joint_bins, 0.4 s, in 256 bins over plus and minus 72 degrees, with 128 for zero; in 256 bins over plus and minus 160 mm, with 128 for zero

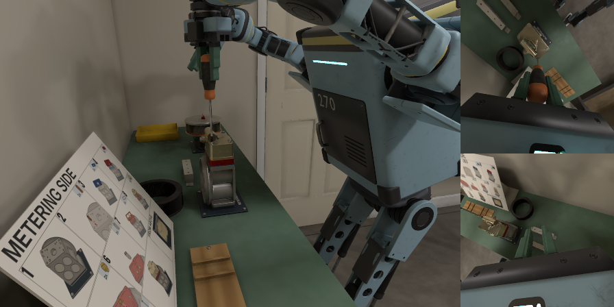R joints 144 73 -102 121 -81 66 18, 466 -282 1213, 54 35 -76, 54 -84 0, 20. L joints 133 14 -89 83 -66 99 -74, 459 23 1212, 1 -1 -100, -57 82 -1, 29. Torso joints 475. Base. Camera 556 735 1276, -19 -92 -35, -98 21 -3

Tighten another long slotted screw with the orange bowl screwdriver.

128 128 128 128 128 128 128 45 124 128 135 127 124 133 70 26 128 128 128 128
